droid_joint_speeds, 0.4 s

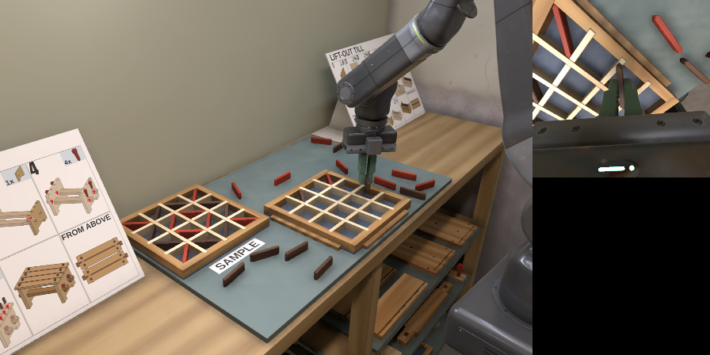R joints -1 34 99 0 48 37, 491 -58 68, 0 1 -100, -60 -80 0, 7. Torso joints 487. Base. Camera -85 767 575, 66 -59 -46, -67 -74 -1

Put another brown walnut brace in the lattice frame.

[-0.02, 0.02, 0.09, 0.00, -0.11, 0.10, 1.00, 0.000, 0.000, 0.000, 0.000]
